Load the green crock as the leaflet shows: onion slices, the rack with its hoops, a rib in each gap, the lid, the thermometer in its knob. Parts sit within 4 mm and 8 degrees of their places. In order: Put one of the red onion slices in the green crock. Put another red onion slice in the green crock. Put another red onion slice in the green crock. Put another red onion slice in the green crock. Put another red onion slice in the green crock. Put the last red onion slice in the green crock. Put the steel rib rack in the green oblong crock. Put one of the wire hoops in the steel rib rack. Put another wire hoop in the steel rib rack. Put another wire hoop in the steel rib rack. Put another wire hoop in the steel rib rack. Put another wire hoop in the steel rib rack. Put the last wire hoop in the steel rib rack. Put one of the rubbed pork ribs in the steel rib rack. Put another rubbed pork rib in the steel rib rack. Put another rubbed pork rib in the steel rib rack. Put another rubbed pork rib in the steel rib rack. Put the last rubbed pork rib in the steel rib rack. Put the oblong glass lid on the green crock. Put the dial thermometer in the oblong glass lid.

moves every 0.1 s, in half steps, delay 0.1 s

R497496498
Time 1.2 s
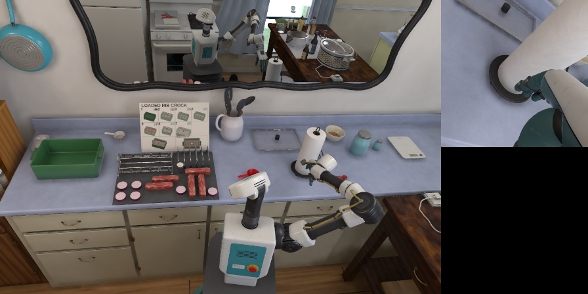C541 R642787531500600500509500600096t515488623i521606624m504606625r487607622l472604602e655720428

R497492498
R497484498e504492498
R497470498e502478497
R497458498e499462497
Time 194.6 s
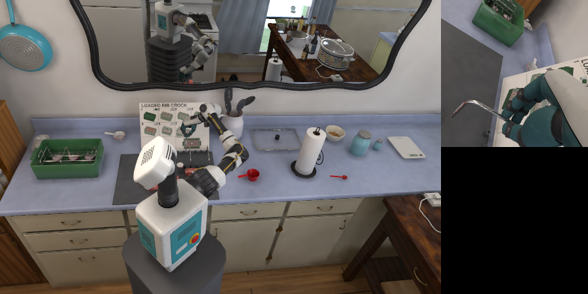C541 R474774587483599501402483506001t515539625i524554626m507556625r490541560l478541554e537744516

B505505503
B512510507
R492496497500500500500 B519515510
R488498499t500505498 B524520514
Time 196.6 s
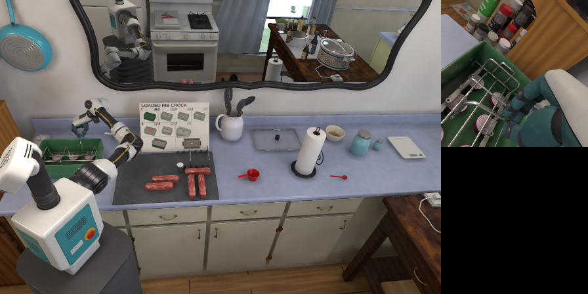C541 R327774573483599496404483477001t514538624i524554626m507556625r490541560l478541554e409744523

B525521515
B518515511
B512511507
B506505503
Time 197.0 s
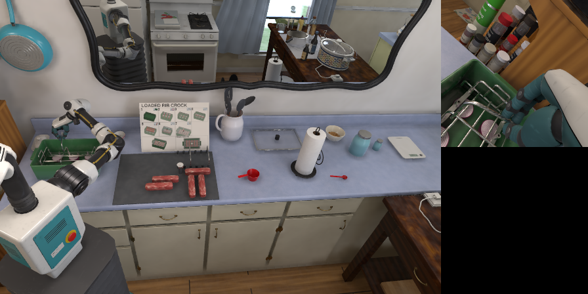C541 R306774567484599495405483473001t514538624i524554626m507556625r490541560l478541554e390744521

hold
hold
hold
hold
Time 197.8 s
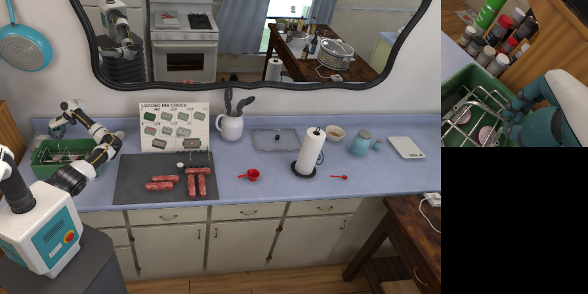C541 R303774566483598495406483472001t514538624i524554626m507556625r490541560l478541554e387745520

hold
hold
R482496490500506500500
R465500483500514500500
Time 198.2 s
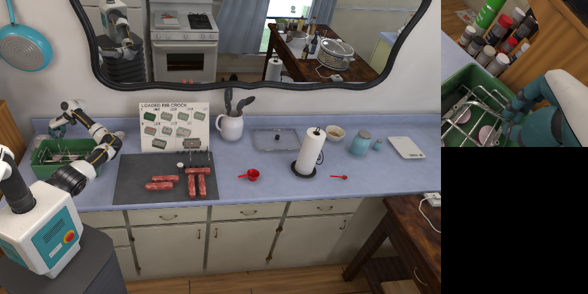C541 R304774566483598495406483472001t514538624i524554626m507556625r490541560l478541554e387745520

R443508477500524500500
R435522474500528500500
R450546480502520501500
R475568487502512501500
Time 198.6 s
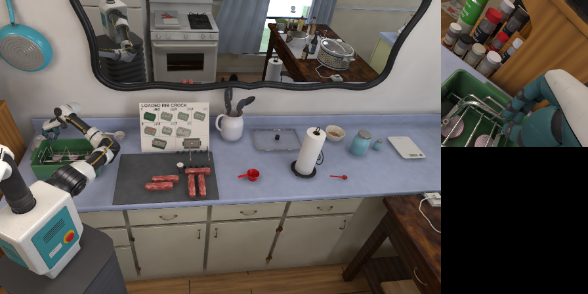C541 R294776563483599497403483485001t514538624i524554626m507556625r490541560l478541554e384751518

R493570495
R499552497
R501526498
hold
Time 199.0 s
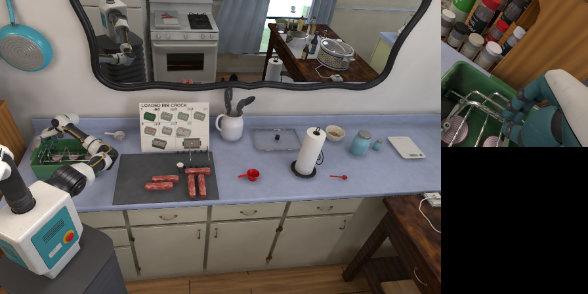C541 R291789562483598498402482491001t514538624i524554626m507556625r490541560l478541554e382758515

hold
hold
R504500498501504498500
R508506498503506499500t502506499m499497499
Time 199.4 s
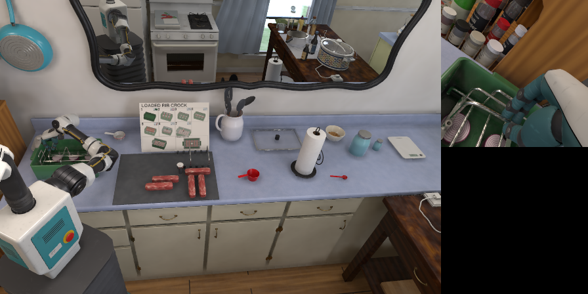C541 R291791562483598499402482490001t514538624i524554626m507556625r490541560l478541554e382759515

R511508498502508501500
R508508498502508501500
R502510497
R497514498
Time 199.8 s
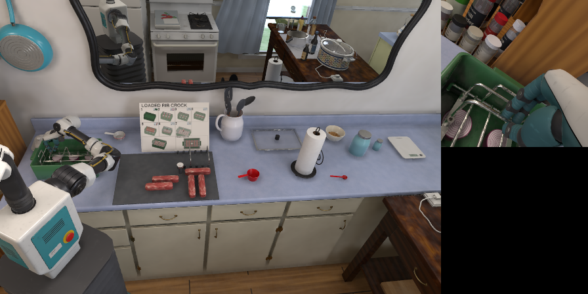C541 R293793562482598501402482495001t515538625i524554626m506555625r490541560l478541554e386758514

R492516497500502500500
R491514496
hold
Rt500506498i500496499m500497499
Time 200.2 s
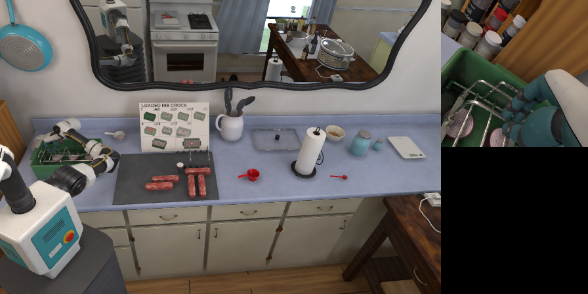C541 R291796562482598501402482497000t515539625i524554626m506555625r490541560l478541554e384761513

R501496498
hold
hold
R501488496
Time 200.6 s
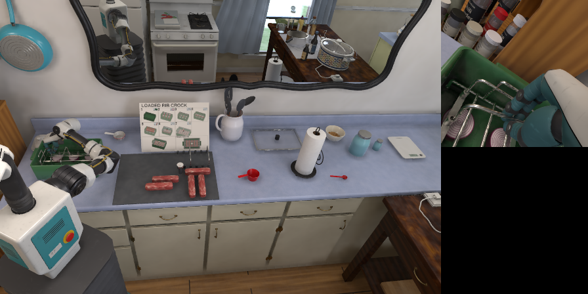C541 R291797562482598501402482497000t515542624i524552626m506553625r490541560l478541554e384761513

R501478496
R499468497502500497500
R498466499502500494500i499497499m500499500
R498474499
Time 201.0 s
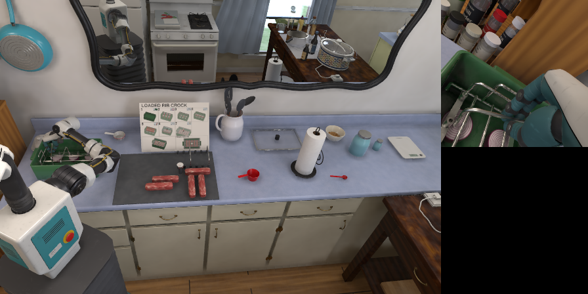C541 R291794562483599501402483496000t515542624i524552626m506553625r490541560l478541554e384760514

hold
hold
Rm500499499
hold
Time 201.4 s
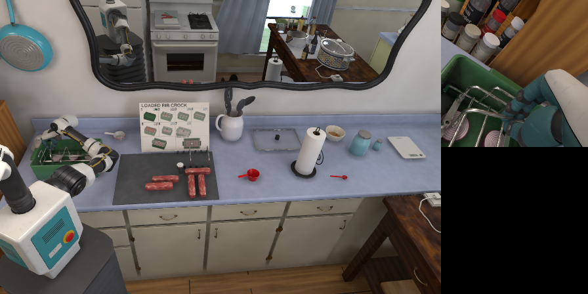C541 R291791562485599501401485496000t515542624i524551625m506553625r490541560l478541554e383759514

hold
R499498497498506499500
R499500497495512497500
R499502497493514495500
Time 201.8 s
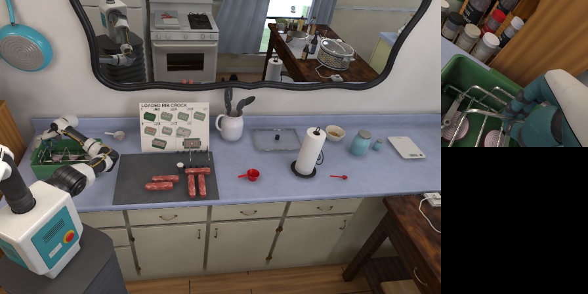C541 R291791562485599501401485498000t515542624i524551625m506552624r490541560l478541554e383759514

R499500497492516494500
R499500497492516494500
R499502497493516495500
R501502498493516495500
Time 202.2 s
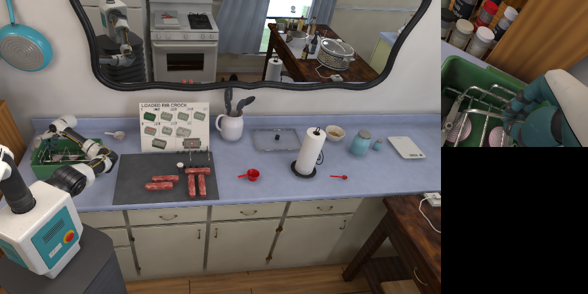C541 R291792562489599497401489510000t515542624i524551625m506552624r490541560l478541554e381761513

R501502498493514495500
hold
hold
hold
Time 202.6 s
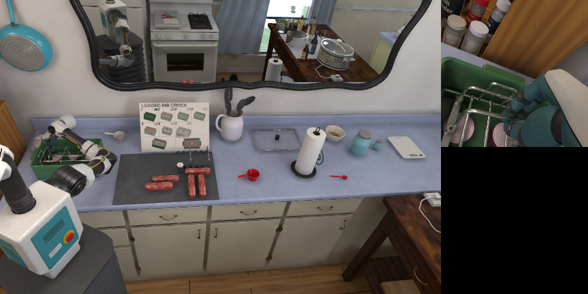C541 R291793562491599494402492518000t515542624i524551625m506552624r490541560l478541554e380762513

R502504497497502501500
R505512496496504499500
R505518496496504499500
R499518497
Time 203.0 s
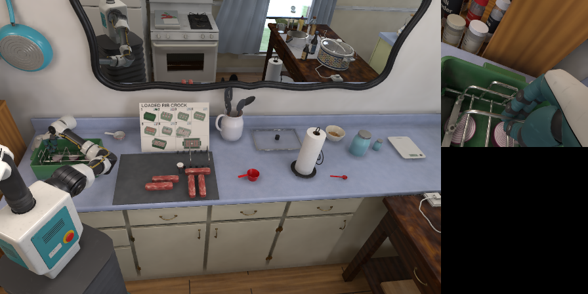C541 R292794562491599492402493519000t515542624i524551625m506552624r490541560l478541554e381763513

R497518498498500499500
R495514497
R495506497500500500500
R498500496
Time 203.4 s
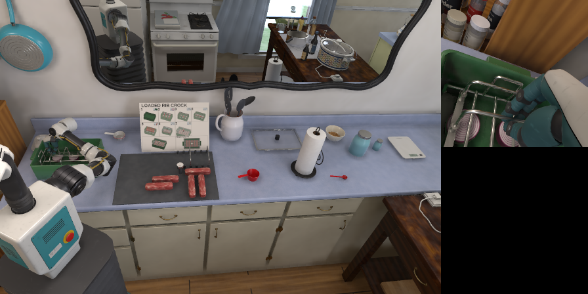C541 R291799562492599491402494520000t515542624i524551625m506552624r490541560l478541554e379765511

hold
hold
R504508498
R504518498
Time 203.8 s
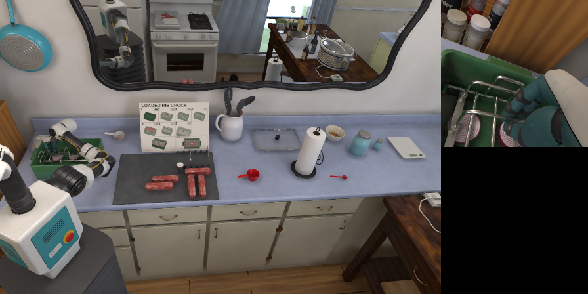C541 R291799562491599491402493520000t515542624i524551625m506552624r490541560l478541554e379765511

R502518497
hold
hold
hold
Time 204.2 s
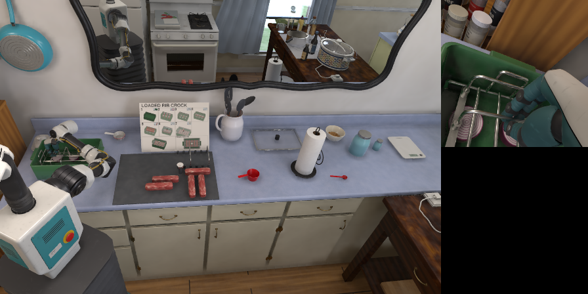C541 R291802562491599491402493520000t515542624i524551625m506552624r490541560l478541554e379766510

Rt500501500i499501500m500500501r500500502l501499502
R501496498t500498501i500502500m500501501r500498503l500499504
Rt500491501i500510501m500509501r500498503l500499504
Rt500491500i500509500r500499503
Rl500500502
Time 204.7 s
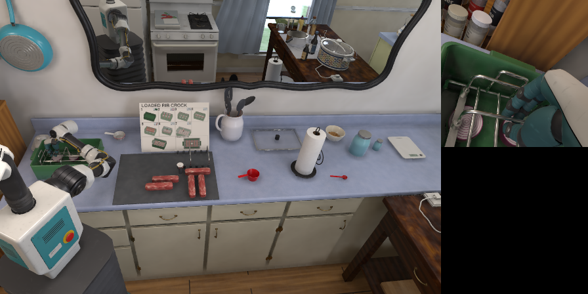C541 R291802562491599491402493520005t515537625i524557626m506558625r491539563l478539558e379766510

hold
Rr500501501
Rr500501501
Rr499501501
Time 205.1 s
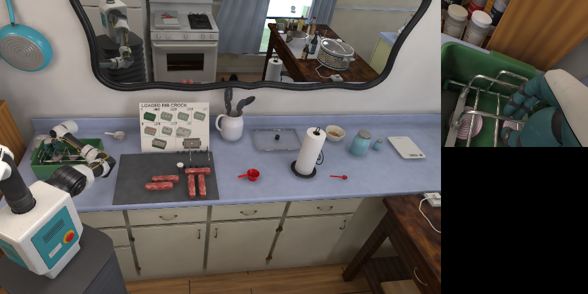C541 R291802562491599491402493520014t515533624i524561625m506561626r491540565l478539559e379766510

hold
R501488496r500500501
R501476496
R499460497
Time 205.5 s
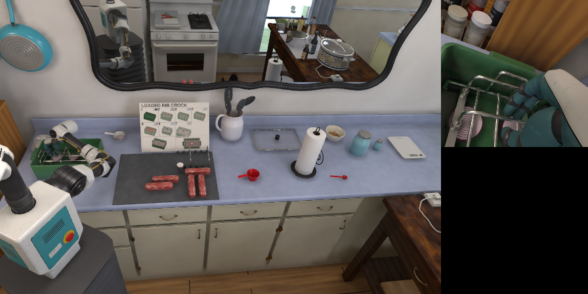C541 R291801562491599491402493520014t515532624i524561625m506561626r490540566l478539559e379765511

R501450498
R504438498500498500500
R510424500502494501500
R520430502503484502500
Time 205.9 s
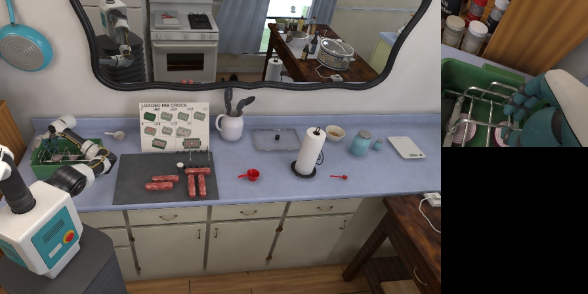C541 R292790562491599491402493519014t515532624i524561625m506561626r490540566l478539559e381760514

R533456506504474505500
R541482507504468505500
R545494509504466505500
R539496507505470503500
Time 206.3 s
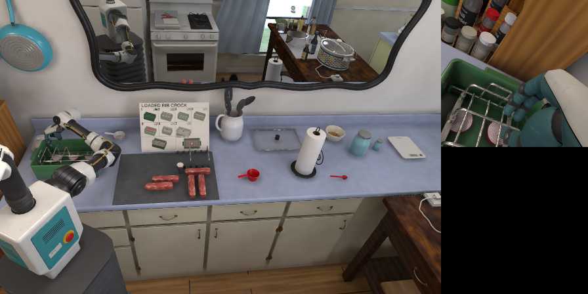C541 R298784564490599492401490502014t515532624i524561625m506561626r490540566l478539559e386753517

R530496506504476505500
R519496501503484502500
hold
R502498497500498500500
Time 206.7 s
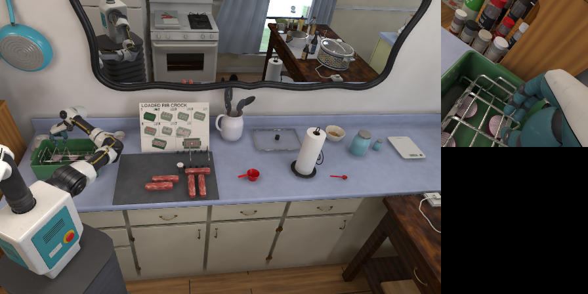C541 R304784565489599494402488487014t515532624i524561625m506561626r490540566l478539559e389748519

hold
hold
hold
B498499499
B496496497
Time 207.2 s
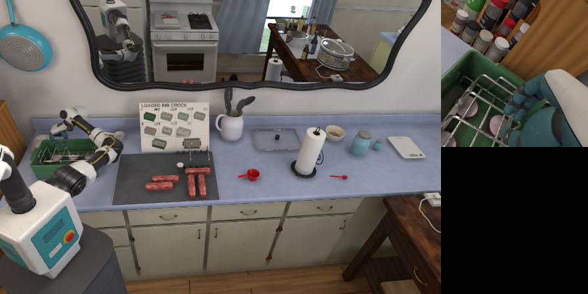C541 R304784565489599493402488487014t515532624i524561625m506561626r490540566l478539559e389748519

B492493495
B489491493
B485488491
B482485489
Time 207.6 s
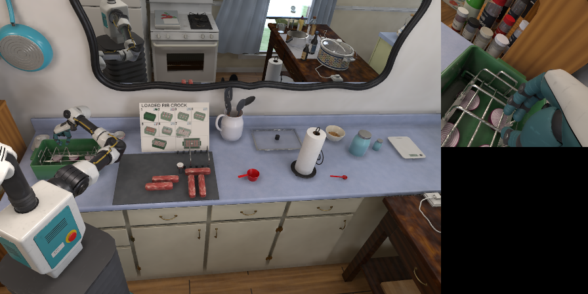C541 R311784568489599493401488488014t515532624i524561625m506561626r490540566l478539559e397748520

B479483488
B477481486
B474479484
B472477482
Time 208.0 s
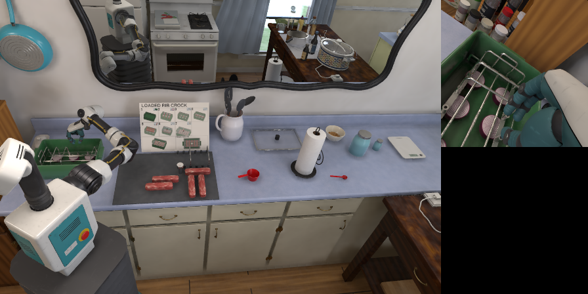C541 R326784572488599494401488491014t515532624i524561625m506561626r490540566l478539559e409748521

B470476481
B468474480
B466473480
B465472478
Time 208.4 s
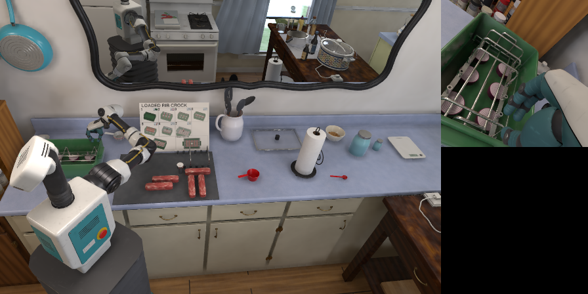C541 R351784578488599494401488497014t515532624i524561625m506561626r490540566l478539559e431748522

B465472478
B464471478
B464471478
B464471478
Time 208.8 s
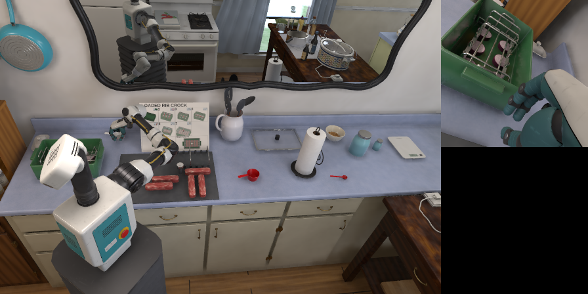C541 R381784583488599495401488503014t515532624i524561625m506561626r490540566l478539559e457748522

B464472478
B465472479
B467473479
B468474480
